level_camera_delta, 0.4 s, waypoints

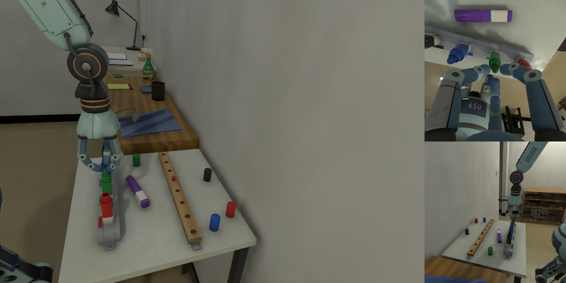R -235 368 526, 4 100 -1, 11 -1 -99, 19, tips 0 -18 146, 15 9 146, -15 9 146. Base. Camera 519, 5 46 89, 99 -11 0

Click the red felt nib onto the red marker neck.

R558488548500500501505t500498500i502501500m498502500 B500500500
